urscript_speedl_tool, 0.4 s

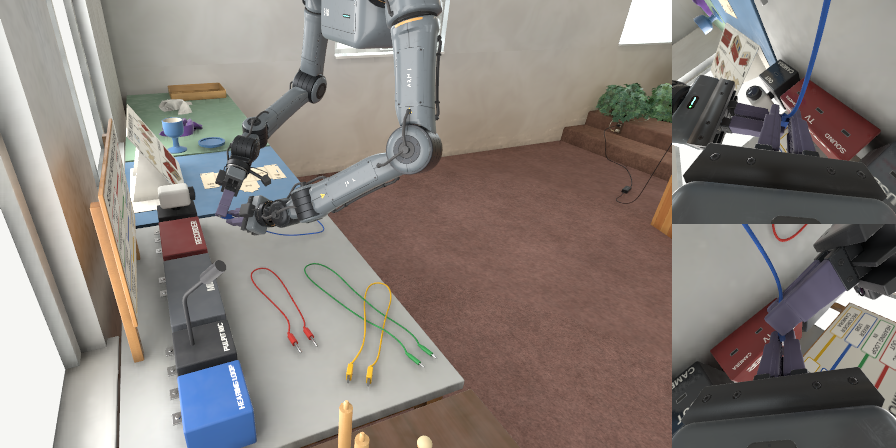R -306 569 1070, -24 63 -74, 33 -66 -67, 8. L -273 584 1066, -78 37 51, -16 67 -73, 15. Base. Camera 699, 1 49 87, 100 -2 0

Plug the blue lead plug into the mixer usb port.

speedl(in_tool([-0.002, 0.000, 0.001, 0.00, 0.00, 0.00]), a=5) # right
rq_move(207) # right
speedl(in_tool([-0.001, 0.001, -0.002, 0.00, 0.00, 0.00]), a=5) # left
rq_move(254) # left
set_base([0.000, 0.000, 0.000])
